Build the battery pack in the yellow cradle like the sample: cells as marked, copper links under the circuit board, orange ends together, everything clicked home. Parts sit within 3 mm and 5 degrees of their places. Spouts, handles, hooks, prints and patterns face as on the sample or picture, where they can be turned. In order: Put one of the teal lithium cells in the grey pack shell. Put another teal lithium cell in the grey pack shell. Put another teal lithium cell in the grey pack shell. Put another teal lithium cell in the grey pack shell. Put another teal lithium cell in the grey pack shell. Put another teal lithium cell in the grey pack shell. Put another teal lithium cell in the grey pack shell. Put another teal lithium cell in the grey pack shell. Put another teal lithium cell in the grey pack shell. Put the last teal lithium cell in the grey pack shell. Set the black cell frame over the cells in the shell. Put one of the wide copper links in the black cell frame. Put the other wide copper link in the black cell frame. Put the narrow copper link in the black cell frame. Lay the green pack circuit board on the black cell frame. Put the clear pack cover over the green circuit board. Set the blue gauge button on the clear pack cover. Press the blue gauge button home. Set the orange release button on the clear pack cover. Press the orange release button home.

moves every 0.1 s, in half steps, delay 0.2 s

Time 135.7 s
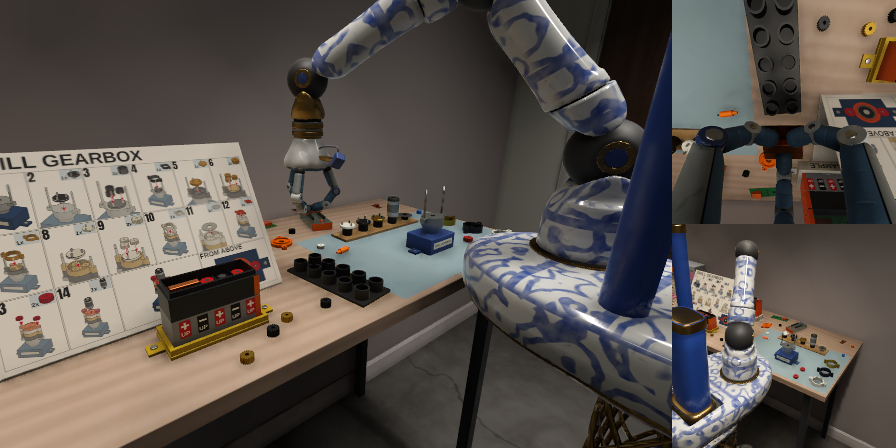C518 R481553420500600500402500481014t500485631i512505631m486508632e552451408

R445494393498502501500
R439498395
R436504398498502501500
R438512408
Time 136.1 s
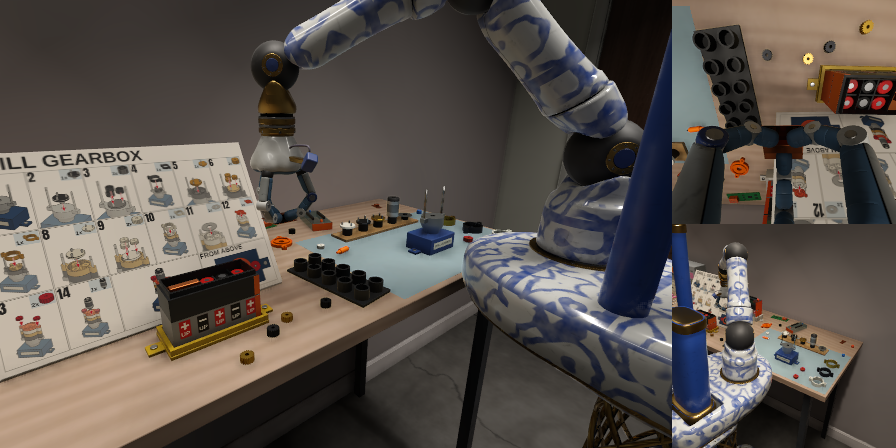C518 R470551396500600501402501482014t500485631i512505631m486508632e545456399

R442520420
R455530440
R469536461499502503500
R484532481
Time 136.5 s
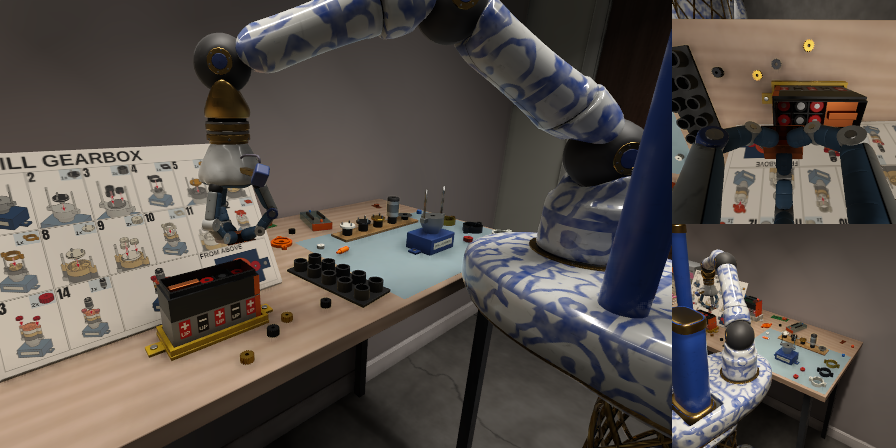C518 R456554376501600501401501483014t500485631i512505631m486508632e533469389

R493522494
R500510500500500500500
hold
R501500502
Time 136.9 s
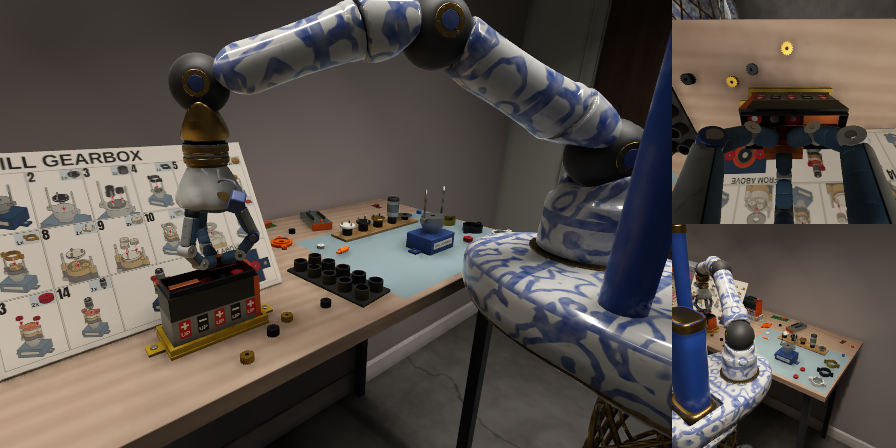C518 R451560370500600500401500484014t500485631i512505631m486508632e529476386

hold
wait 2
R503502497
R504506494
R502512495
